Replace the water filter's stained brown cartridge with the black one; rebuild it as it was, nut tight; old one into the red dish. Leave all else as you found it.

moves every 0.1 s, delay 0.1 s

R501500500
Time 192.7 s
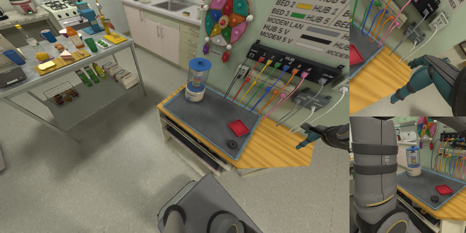C555 R633612295500600500580500560081t513490603i518589604m503590605e557547226 E552556

R501497500
R501490500e500491500
R500481500e500482500
R500473499e500474499
R500470499e499473499
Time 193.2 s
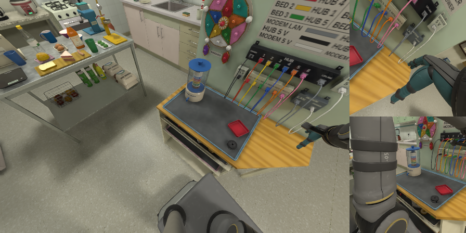C555 R633611295500600500580500560081t513490603i518589604m503590605e557547226 E552556

R501471499e500474500
R501474500e500475501
R501482500e501476502
hold
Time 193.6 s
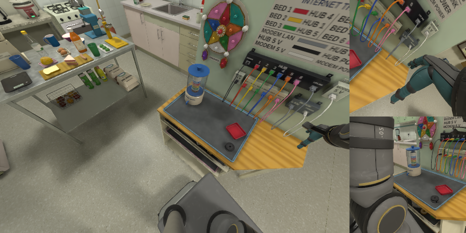C555 R633611295500600500580500560081t513490603i518589604m503590605e557547226 E552556

hold
hold
R501499500
hold
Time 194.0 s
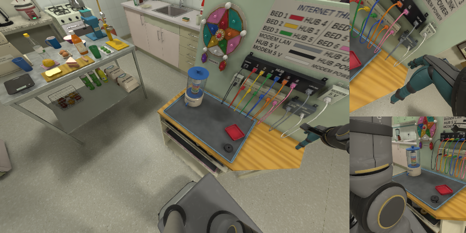C555 R633612295500600500580500560081t513490603i518589604m503590605e557547226 E552556

hold
B500501500
B500507502
B499516504
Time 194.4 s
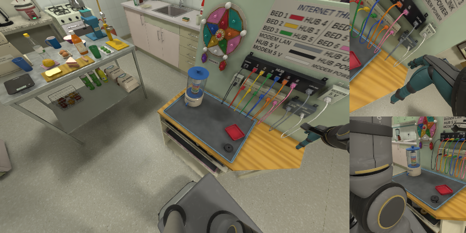C555 R633612295500600500580500560081t513490603i518589604m503590605e557547226 E552556

B498526506
B497536507
B497545510
B497552512
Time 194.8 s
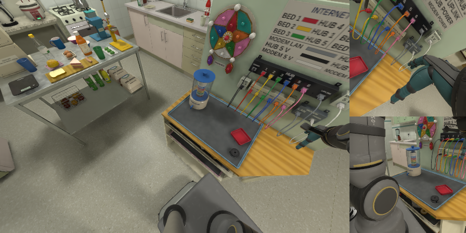C555 R633612295500600500580500560081t513490603i518589604m503590605e556547226 E552556

B496559513
B495564514
B495569515
B495571516
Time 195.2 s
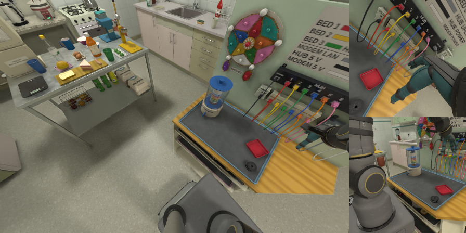C555 R633612295500600500580500560081t513490603i518589604m503590605e559547223 E552556

B494573516
B494573516
B494572516
B495570516
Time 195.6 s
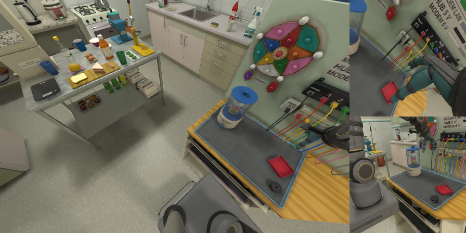C555 R633612295500600500580500560081t513490603i518589604m503590605e559547223 E552556

B495566515
B496560513
B496553512
B497546510
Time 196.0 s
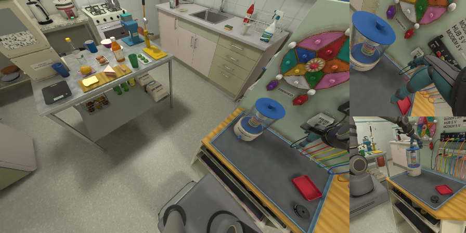C556 R633612295500600500580500560081t513490603i518589604m503590605e559547223 E552556

B498538509
B498529507
B499519504
B499509502
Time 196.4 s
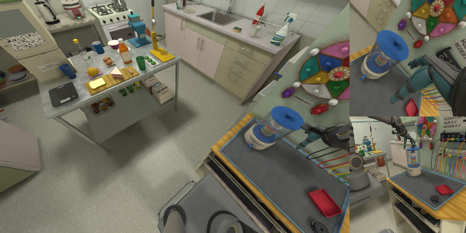C556 R633612295500600500580500560081t513490603i518589604m503590605e557547225 E552556

hold
hold
hold
hold
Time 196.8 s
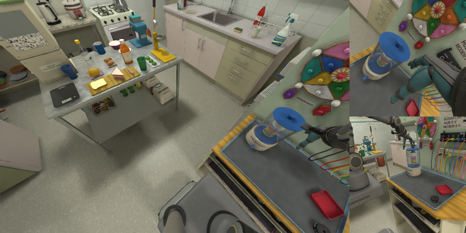C555 R633612295500600500580500560081t513490603i518589604m503590605e557547226 E552556

hold
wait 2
E488498
E464494
E431489
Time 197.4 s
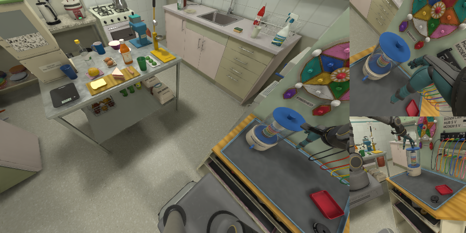C555 R632612296500600500579500561081t513490603i518589604m503590605e557547226 E551556

E398483
E370478
E351475
E345474
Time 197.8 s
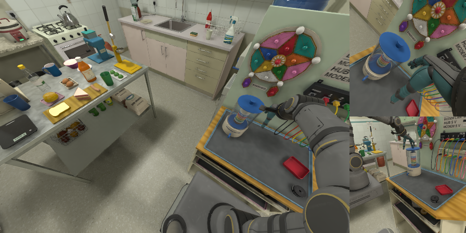C551 R594613343500600500547500588081t513490603i518589604m503590605e555549249 E527551

E350475
E368478
E396483
E432489
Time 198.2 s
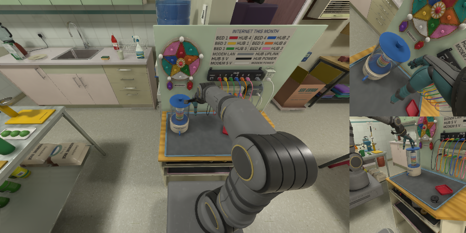C546 R523615374500600500494500600081t513490603i518589604m503590605e538550273 E496546

hold
hold
hold
hold
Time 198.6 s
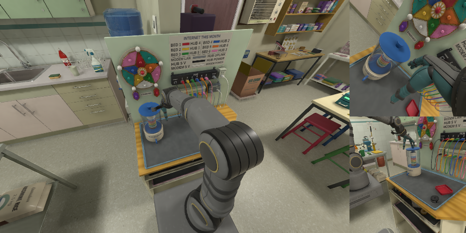C544 R489616375500600500471500596081t513490603i518589604m503590605e527551280 E482544

hold
hold
R492493507500502500500t500501500i500499500m500499500
R482486514500506500500t500506501i500494501m500493500
R468480525500511500500t500511501i500489501m500488500
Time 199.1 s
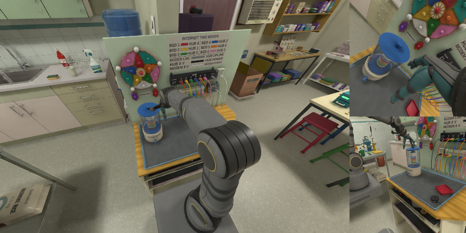C544 R487615376500600500472500596081t513491604i518588605m503589605e527551280 E482544

R458478532500515500500t500515501i500486501m500488500
R452478538500516500500t500513500i500488500m500488500
R451481538500516500500t500505500i500498500m500498500
R459487533501511500500t501519498i500488499m500492499
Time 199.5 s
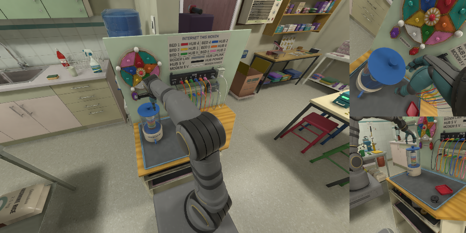C544 R471607389501600499491501600054t513506605i518572606m503574605e513557294 E482544

R468493525501507501500t500502500i500498500m500496500
R482497514t501515498i500490499m500494499
Rt500494500i500503500m500500501
R499499502m500501500
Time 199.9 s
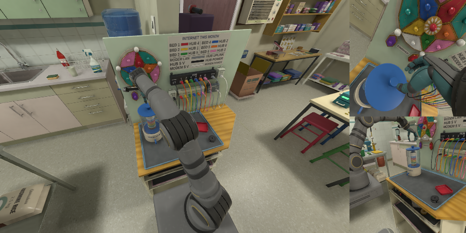C544 R463605395500600499498501600037t513517604i518565605m503569605e506564302 E482544

hold
hold
R501509500t500501500i500498500m500497500
R501518500t500506500i500497500m500499500
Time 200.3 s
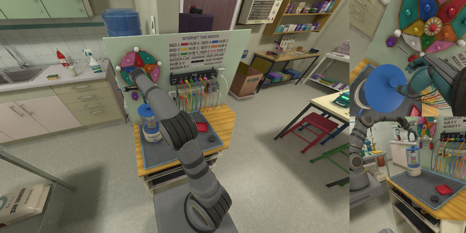C544 R462605396500600500498500600048t513509604i518570605m503570605e506564302 E482544

R501526500t500502500i500498500m500498500
R501527501t500505500i500497500
R501524501t500499500i500499500
R501520501t500502500i500497500m500498500
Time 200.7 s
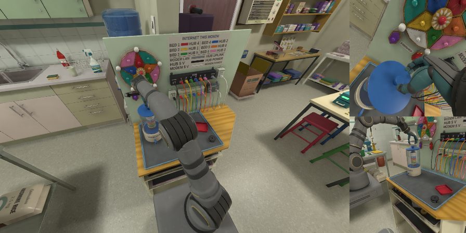C544 R462615396500600500498500600041t513514604i518566605m504568605e505564301 E482544

R500516500t499504500i500495500m500495500
R500514500i500495500
R500509500t500504500i500495500m500495500
Rt500504500i500495500m500495500
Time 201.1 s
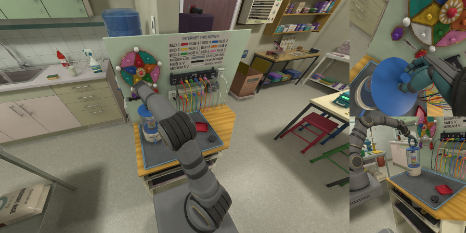C544 R462619396500600500498500600033t512517604i518561605m504564605e505564302 E482544

Ri500495500m500495500
Rt500503500i500495500m500495500
Rt500504500i500495500m500495500
Rt500504500i500494500m500495500
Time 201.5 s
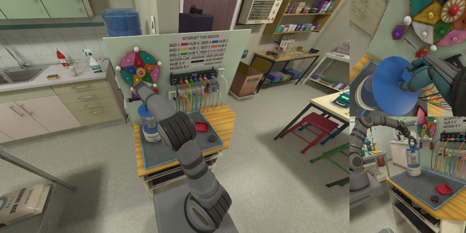C544 R462620396500600500497500600024t513520604i518556606m504557605e505564302 E482544

Rt500499500i500499500m500495500
Rt500503499i500497499m500499500
Rt501512497i500493497m500499499
Rt502519495i499489496m500497498
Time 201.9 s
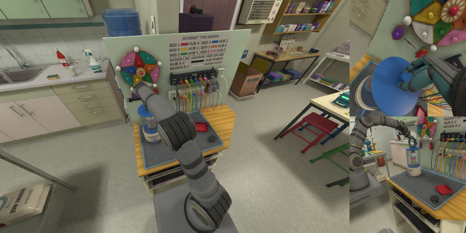C544 R462620396500600500497500600022t513520604i518554605m504555605e505564302 E482544

Rt502520494i499488496m500495498
Ri499488496m500495498
Rm500495498
Ri500487496
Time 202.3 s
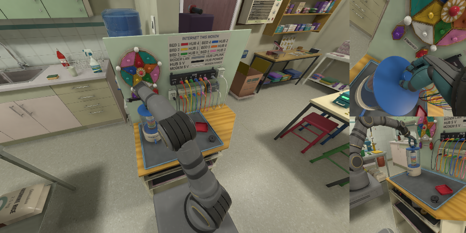C544 R462620396500600500497500600017t513524604i518553605m503554605e505564302 E482544

hold
hold
hold
R501499501
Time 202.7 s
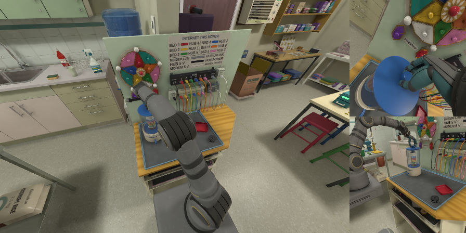C544 R462620396500600500497500600016t513524604i519552605m503554604e505564302 E482544

R502498501
hold
hold
hold
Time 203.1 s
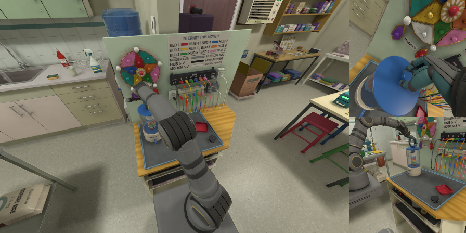C544 R463620396500600500497500600016t513524604i519552605m503554604e505564302 E482544

R501487500
R502474499
R506463495500502500500
R513461488500506500500
R526468476500510500500
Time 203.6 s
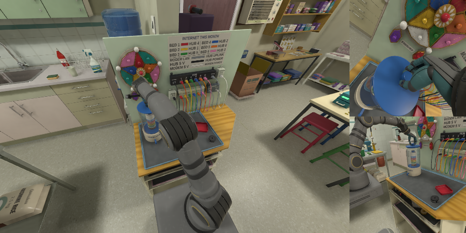C544 R463613395500600500498500600016t513524604i519552605m503554604e506563301 E482544

R537477465500513500500
R546493459500515500500
R549507458500517500500
R548524462499519499500
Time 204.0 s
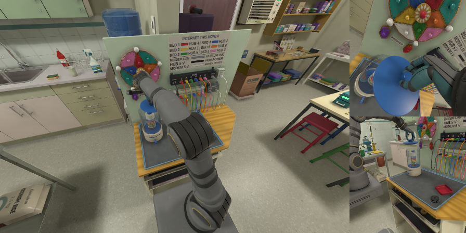C544 R473604385499600501512499599016t513524604i519552605m503554604e513556290 E482544

R545535467499520499500
R539546472499520499500
R534553477500520500500
R528559482499520500500
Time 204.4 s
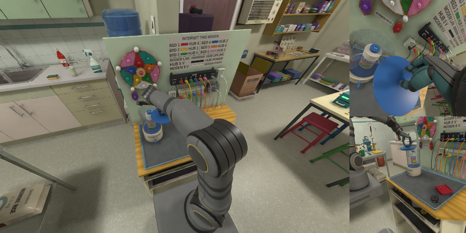C544 R490617371500600500537500593016t513524604i519552605m503554604e523551280 E482544

R523562487499520500500
R519564491499520500500
R515565493500519500500
R512566495500518500500
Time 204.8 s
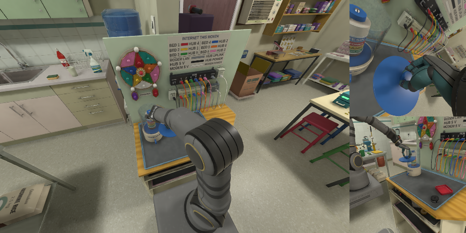C544 R497636366500600500556500583016t513524604i519552605m503554604e520552283 E482544

R509566496500517500500
R507566498500515500500
R505566499500512500500
R504563499500507500500
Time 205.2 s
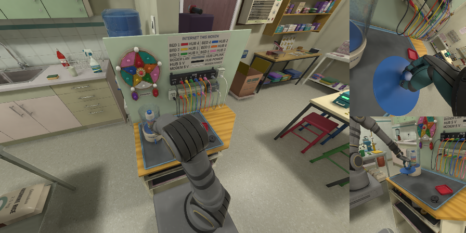C544 R501660365500600500572500569016t513524604i519552605m503554604e507559292 E482544

R502557500t503516495m501494498
R501544500
R501530500
R501518500
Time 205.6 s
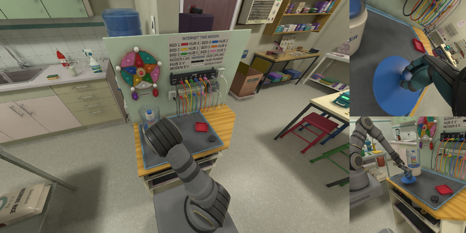C544 R502681364500600500576500565016t513524604i519552605m504554605e495570301 E482544

R501510500t502512497i498490497m500496499
R500506501t501504499i499497499m500499499
R500503500t500499500i501500500m500501500
Rt500499500i501501500
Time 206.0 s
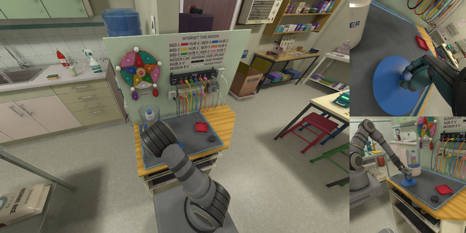C544 R502686364500600500576500565018t514523604i518553605m504554605e491574302 E482544

R501500500t500499500i500501500m500502500
Rt500499500i500502500m500503500
Rt500495500i500507500m500506500
Rt500492500i499510500m500508500
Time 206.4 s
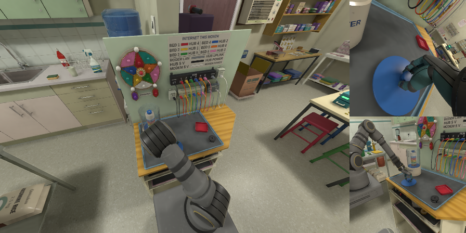C544 R502686364500600500576500565023t513521604i519555605m504557605e491574302 E482544

Ri499508500
Rt499496501
R501498500
R501489500
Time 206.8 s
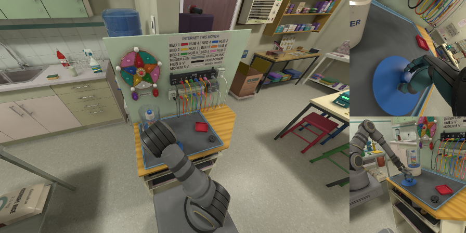C544 R502686364500600500576500565038t513514605i518564606m504564605e491574302 E482544

R500477500t500505500i499497500m500498501
R498460501502497499500t500508500i499495500m500496501
R496448501504494498500i500494500m500496501
R492440502506491496500t500502500i500497500m500497500
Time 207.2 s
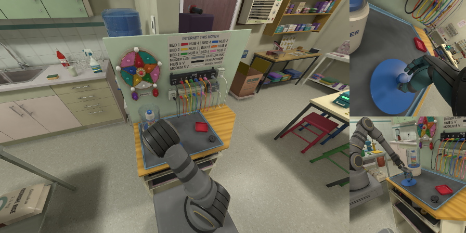C544 R502680364500600501576499565033t513517605i518562606m504562606e495570300 E482544

R488439503507490495500t500506498i500496499m500497499
R483439505508489494500t500501500i500498500
R479440506508487494500m500498500
R475442508509486494500
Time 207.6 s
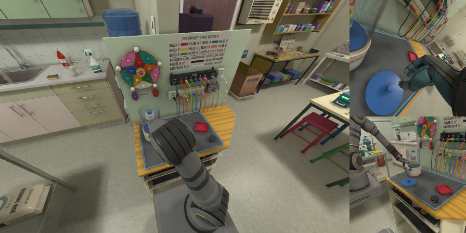C544 R497656366506599510566489575023t513523604i518557605m504558605e505558288 E482544

R472444509509486494500
R468446510509486494500
R464448511509487494500
R461451512509487494500
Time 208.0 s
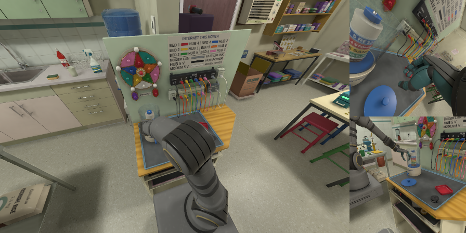C544 R487636369510597522551476583023t513521605i518557605m504557605e511555283 E482544

R458454513508488495500
R456458514508488495500
R453463515507490496500
R454473515505492497500
